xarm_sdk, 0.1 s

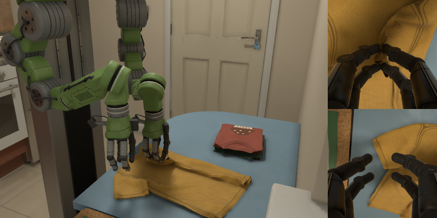R 351 -199 116, 5 0 -100, -42 91 -2, 29, tips 18 -23 147, 18 23 146, -18 23 147, -18 -23 146. L 353 -25 54, 0 10 -99, 0 99 10, 0, tips 18 6 148, 18 -10 148, -18 -9 148, -18 4 148. Base. Camera 861 -765 574, -51 78 -36, 84 55 0
right.set_servo_cartesian([350.9, -199.0, 115.6, -179.0, 2.6, -155.0])
right.set_gripper_position(199)
right.move_thumb(18.1, -22.8, 146.5)
right.move_index(18.4, 22.7, 146.4)
right.move_middle(-18.4, 23.2, 146.8)
right.move_ring(-18.4, -23.0, 146.4)
left.set_servo_cartesian([352.9, -24.8, 53.8, 174.1, 0.2, 179.9])
left.set_gripper_position(0)
left.move_thumb(18.4, 5.6, 147.8)
left.move_index(18.4, -10.0, 148.1)
left.move_middle(-18.4, -8.9, 148.0)
left.move_ring(-18.4, 4.1, 148.3)
base.move(0.0, 0.0, 0.0)

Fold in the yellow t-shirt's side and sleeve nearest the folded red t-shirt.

right.set_servo_cartesian([351.0, -199.2, 115.5, -179.0, 2.6, -155.0])
right.move_thumb(18.1, -22.6, 146.5)
right.move_index(18.4, 22.6, 146.6)
right.move_middle(-18.4, 22.7, 146.8)
right.move_ring(-18.4, -22.3, 146.6)
left.set_servo_cartesian([353.2, -26.7, 52.5, 173.9, 0.0, 179.9])
left.move_thumb(18.3, -23.9, 129.0)
left.move_index(18.4, 31.9, 119.4)
left.move_middle(-18.4, 31.5, 119.4)
left.move_ring(-18.4, -36.7, 117.7)
base.move(-0.1, 0.0, 0.0)
